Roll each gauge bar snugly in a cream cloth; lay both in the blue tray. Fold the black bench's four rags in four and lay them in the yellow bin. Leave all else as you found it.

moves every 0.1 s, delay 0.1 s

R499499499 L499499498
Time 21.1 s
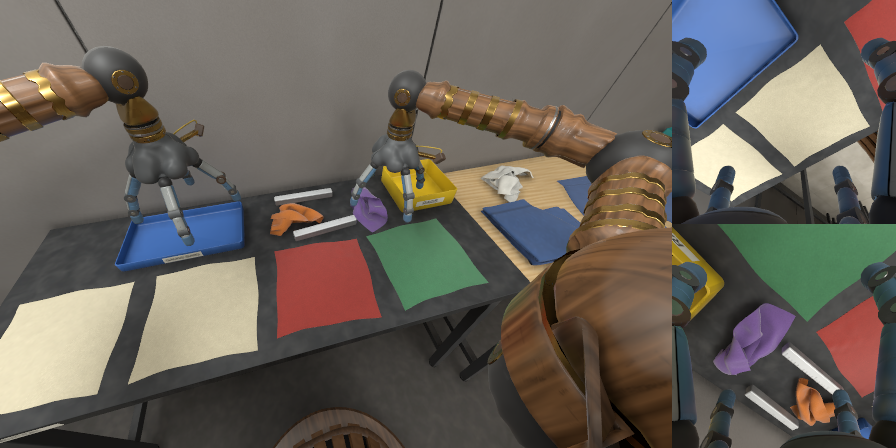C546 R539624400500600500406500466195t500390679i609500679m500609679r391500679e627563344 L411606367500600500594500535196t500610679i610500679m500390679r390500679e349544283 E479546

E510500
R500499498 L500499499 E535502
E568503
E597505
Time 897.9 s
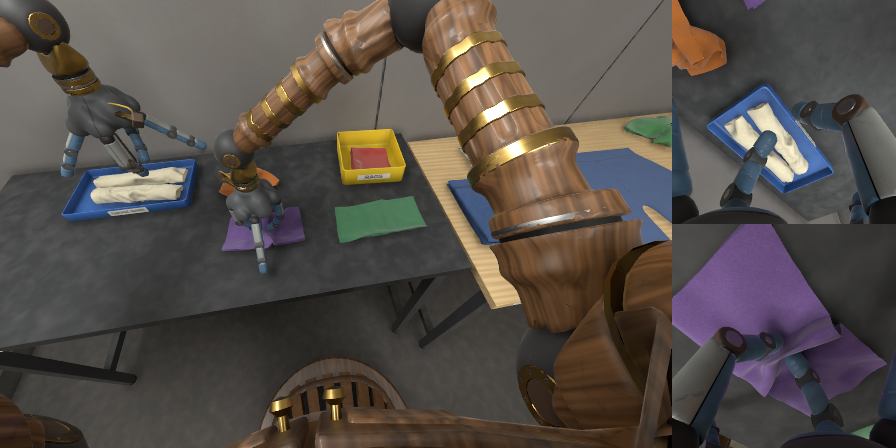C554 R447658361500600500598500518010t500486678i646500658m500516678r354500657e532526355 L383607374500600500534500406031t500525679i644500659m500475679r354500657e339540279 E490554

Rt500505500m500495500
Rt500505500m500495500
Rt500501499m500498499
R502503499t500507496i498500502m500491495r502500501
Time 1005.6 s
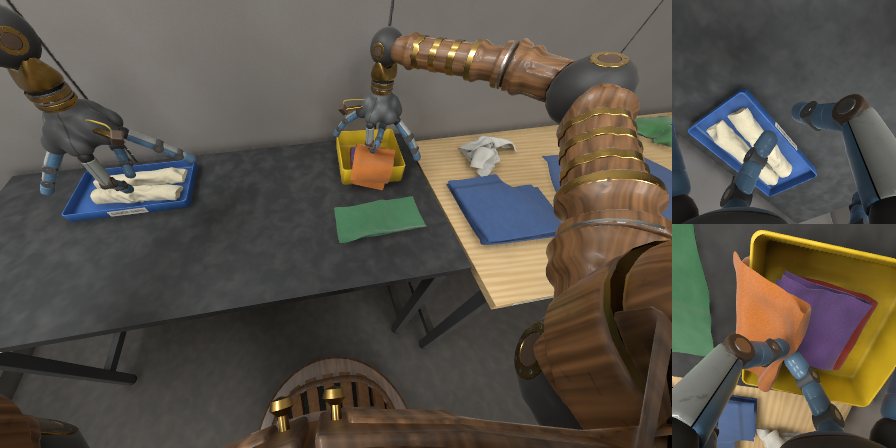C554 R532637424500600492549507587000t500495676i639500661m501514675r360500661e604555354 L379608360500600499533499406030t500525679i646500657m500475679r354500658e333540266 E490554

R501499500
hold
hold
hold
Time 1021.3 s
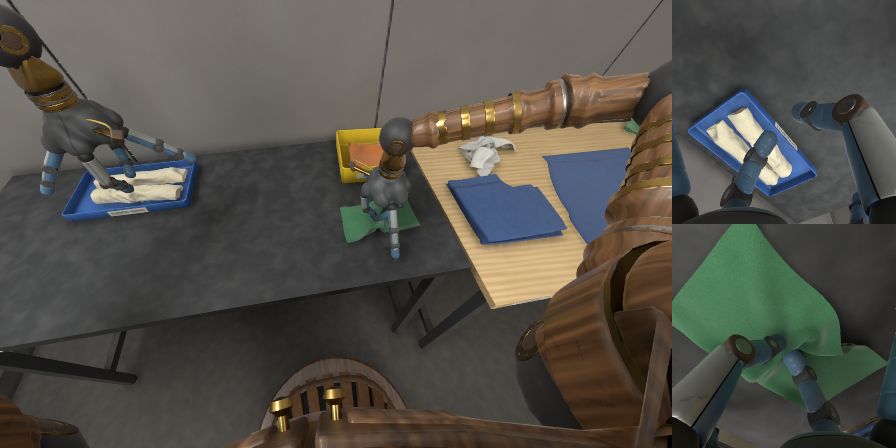C554 R534658372500600500598500517002t500491680i646500658m500513680r354500658e625548340 L379607361500600499533499406030t500525679i646500657m500475679r354500658e333541267 E490554

Rt500507496i499500501m500491495r501500501
R501501499t500512493i495500504m500485491r506500505
R501501499t500516491i491500507m500481487r507500506
Ri492500506r508500506
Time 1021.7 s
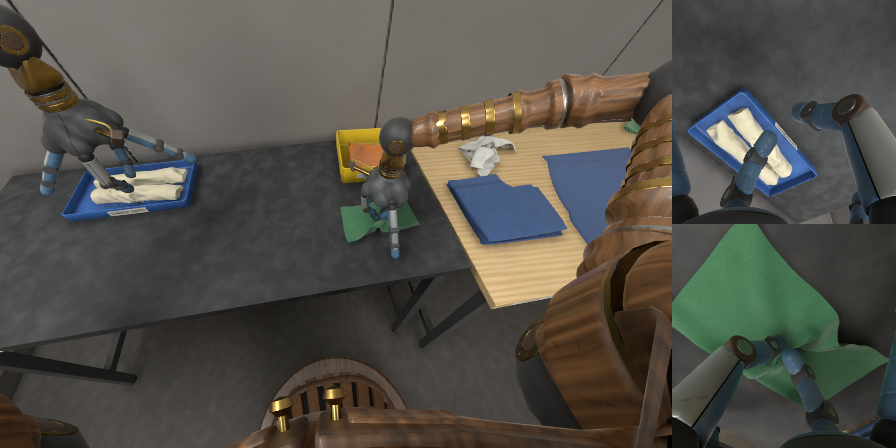C554 R533658372500600500598500517000t500491680i643500661m500511679r357500661e625548340 L379607361500600499533499406030t500525679i646500657m500475679r354500658e333541267 E490554

R501502499i492500506r508500506
Ri492500506r508500506
Ri492500505r508500505
Ri492500505m500480488r508500505
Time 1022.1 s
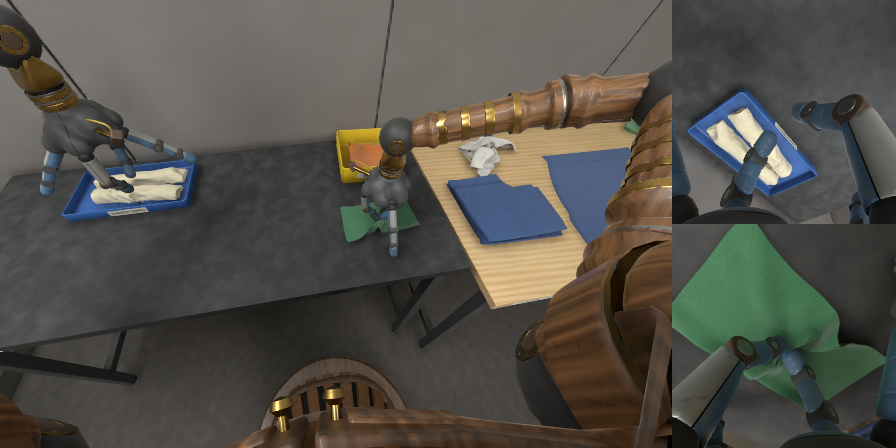C554 R533658372500600500598500517000t500492679i632500668m500511679r367500668e625549340 L379607361500600499533499406030t500525679i646500657m500475679r354500658e333541267 E490554

R501501499i492500505r508500505
Ri492500505r508500505
Ri492500504r508500504
hold
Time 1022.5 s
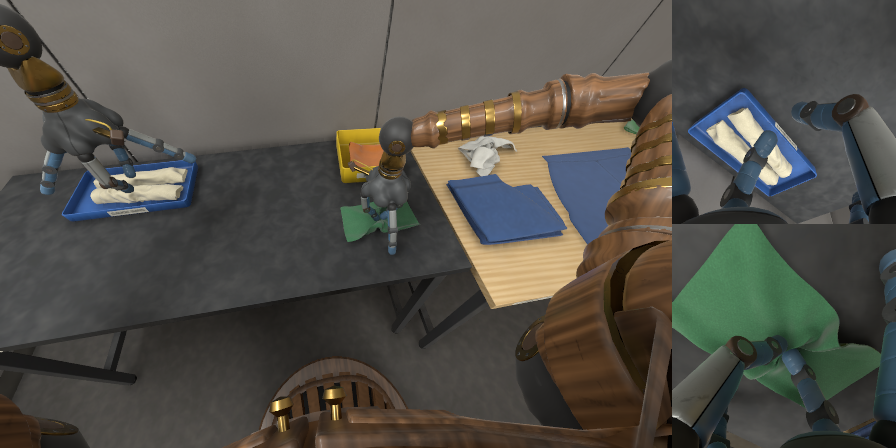C554 R533658372500600500598500517000t500492679i621500675m500511679r378500675e625549340 L379607361500600499533499406030t500525679i646500657m500475679r354500658e333541267 E490554

Ri496500502r504500502
Ri496500501r504500502
R501502499i497500501
hold
Rr501500500
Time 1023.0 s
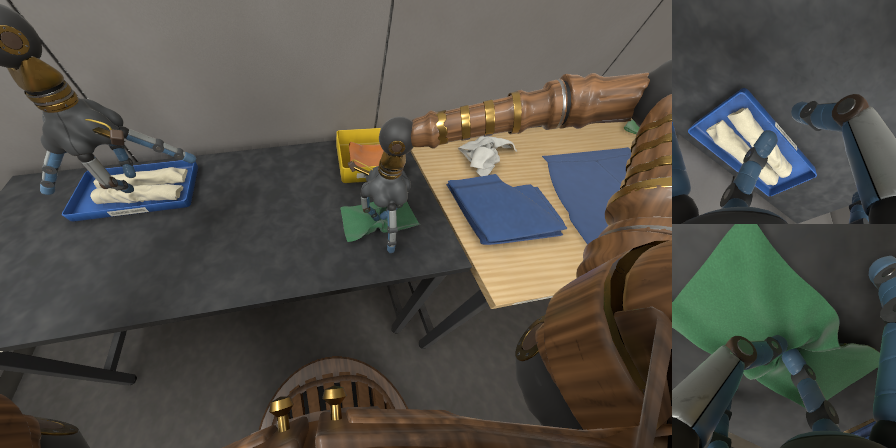C554 R533658372500600500598500517000t500492679i616500677m500511679r385500677e625549340 L379607361500600499533499406030t500525679i646500657m500475679r354500658e333541267 E490554

hold
R501501500
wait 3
R501499499
R501498499
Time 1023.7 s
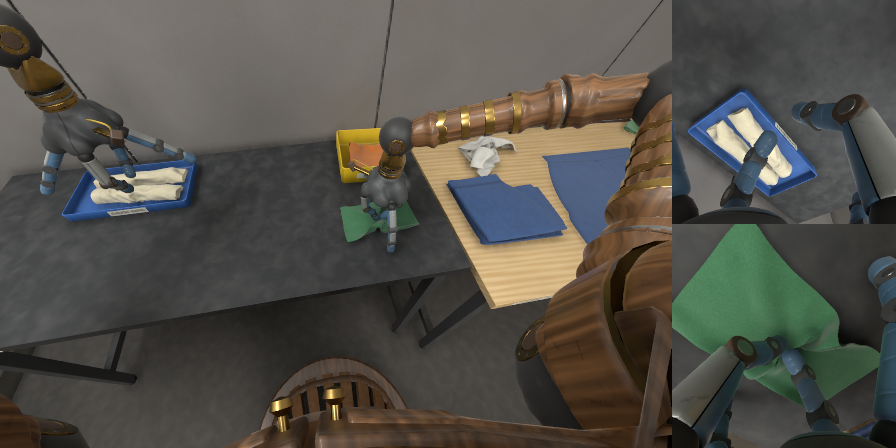C554 R533658372500600500598500517000t500492679i616500677m500511679r385500677e625549340 L379607361500600499533499406030t500525679i646500657m500475679r354500658e333541267 E490554

R502496499
R501494499
R501493499
R501493499
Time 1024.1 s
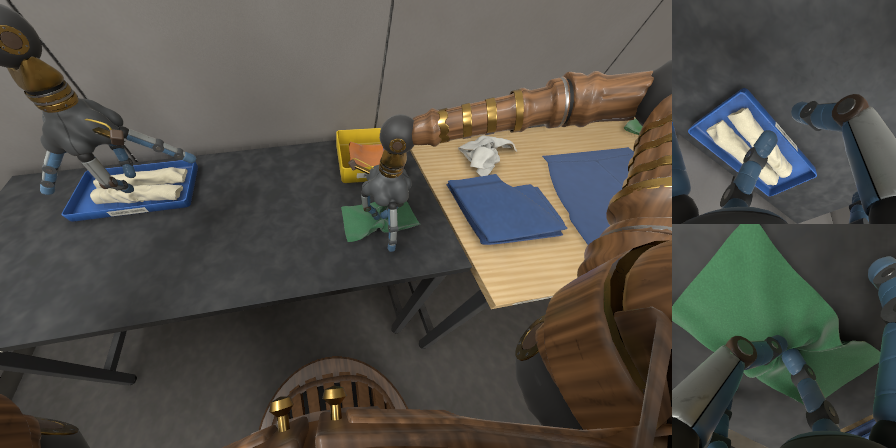C554 R534656372500600500598500517000t500492679i616500677m500511679r385500677e626547339 L379607360500600499533499406030t500525679i646500657m500475679r354500658e333541267 E490554

R501492499
R501492499
R501492499
R501492500
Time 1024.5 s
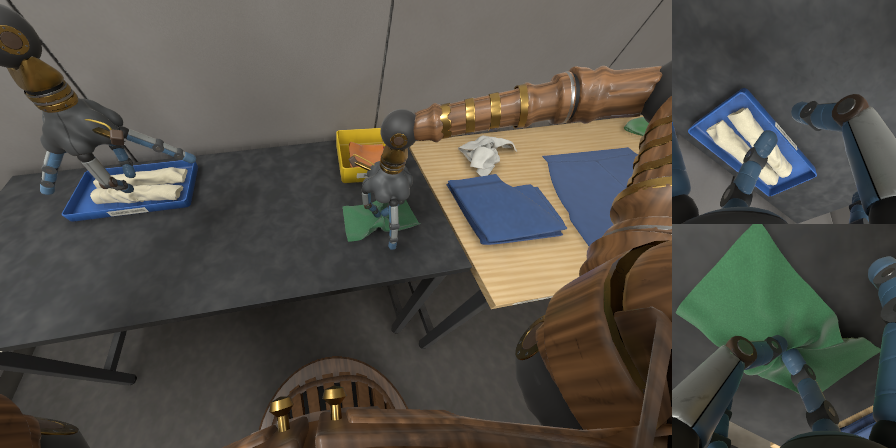C554 R534653372500600500598500517000t500492679i616500677m500511679r385500677e626545339 L379607360500600499533499406030t500525679i646500657m500475679r354500658e333541267 E490554

R501493500499500500500
R501495499
R501496499
hold
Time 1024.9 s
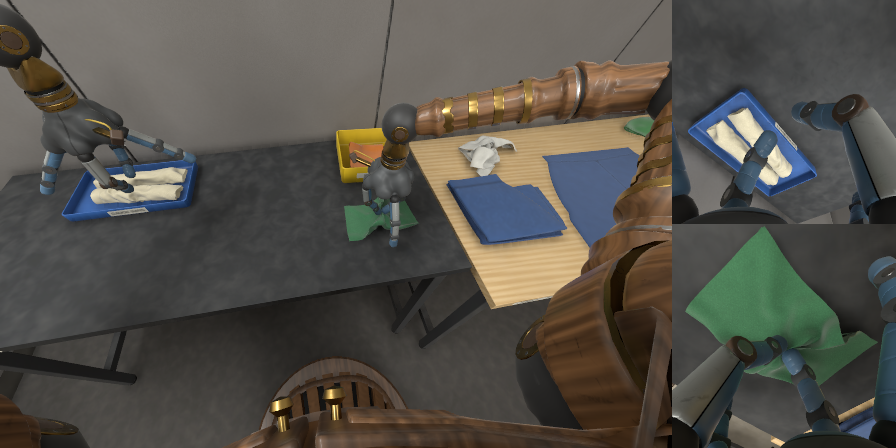C554 R534651372500600500599500517000t500492679i616500677m500511679r385500677e627545338 L379607360500600499533499406030t500525679i646500657m500475679r354500658e333541267 E490554

hold
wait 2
Rt500509494i504500498m500492496r497500498
Ri505500497r495500497
R501499499i505500497r495500497
